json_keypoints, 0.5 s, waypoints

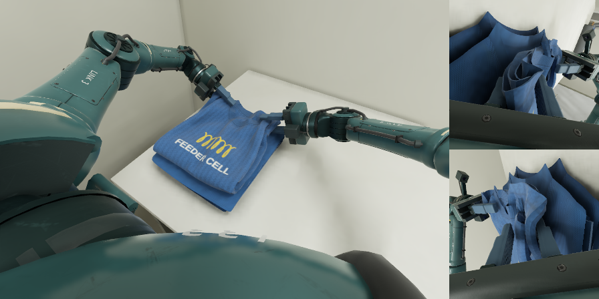R 546 201 866, 1 91 -41, 3 -41 -91, 32. L 554 343 868, 3 -84 -54, -2 -54 84, 32. Base. Head 35 49. Camera 94 44 1268, 54 37 -75, 57 -82 0
{"right": {"points": [544.9, 91.9, 915.4, 545.4, 211.9, 889.5, 547.0, 190.7, 842.6]}, "left": {"points": [549.6, 444.4, 932.5, 553.2, 329.4, 889.8, 554.4, 357.2, 846.2]}, "base": [0.0, 0.0, 0.000], "head": [0.602, 0.849]}

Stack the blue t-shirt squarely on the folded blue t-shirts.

{"right": {"points": [545.1, 64.9, 915.4, 545.4, 185.0, 889.6, 547.2, 163.6, 842.3]}, "left": {"points": [537.7, 466.6, 938.3, 551.6, 353.9, 891.7, 550.2, 383.2, 849.1]}, "base": [-0.5, 0.1, 0.000]}
